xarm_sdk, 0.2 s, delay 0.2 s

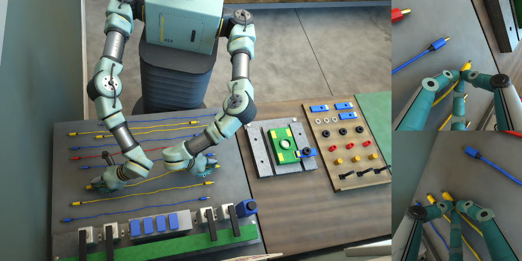R 668 -202 33, 21 -64 -74, -23 70 -67, 6, tips 0 -16 147, 8 3 149, -8 2 149. L 520 210 32, -21 63 -75, -24 70 67, 4, tips 0 17 145, 6 1 148, -6 1 148. Base. Camera 906 54 1134, -44 6 -90, -13 98 13
right.set_servo_cartesian([667.9, -202.1, 32.6, -137.8, 0.0, -161.6])
right.set_gripper_position(34)
right.move_thumb(0.0, -15.7, 146.8)
right.move_index(7.9, 2.6, 149.1)
right.move_middle(-8.1, 2.2, 148.7)
left.set_servo_cartesian([520.4, 209.6, 32.1, 138.2, 0.1, -161.1])
left.set_gripper_position(22)
left.move_thumb(0.0, 17.1, 144.6)
left.move_index(6.0, 0.5, 147.7)
left.move_middle(-6.4, 0.7, 147.9)
base.move(0.0, 0.0, 0.0)

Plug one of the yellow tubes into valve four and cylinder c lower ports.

right.set_servo_cartesian([665.6, -198.0, 67.3, -144.6, -0.2, -161.6])
right.set_gripper_position(1)
right.move_thumb(0.0, -8.1, 144.5)
right.move_index(-6.0, -3.5, 142.2)
right.move_middle(5.1, -3.2, 142.6)
left.set_servo_cartesian([522.1, 204.7, 67.3, 144.7, 0.1, -161.1])
left.set_gripper_position(24)
left.move_thumb(0.0, 15.4, 144.0)
left.move_index(-6.0, 3.7, 141.6)
left.move_middle(5.9, 3.8, 141.9)
base.move(0.0, 0.1, 0.0)
